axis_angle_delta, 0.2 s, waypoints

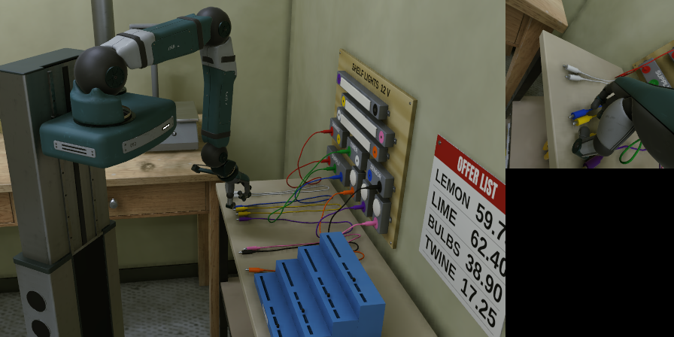R 199 433 21, 9 -2 -100, 21 98 0, 23, tips 17 20 107, 16 73 108, 6 44 74. Base. Camera 879 -1002 854, -37 83 -41, 91 41 2

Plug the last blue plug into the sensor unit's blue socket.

position: 0.5 -0.1 -1.1; rotation: -0.20 -0.85 0.48 0.9; gripper: 2.4; thumb: 0.0 0.0 0.0; index: 0.0 0.0 0.0; middle: 0.0 0.0 0.0
base: 0.0 0.0 0.0
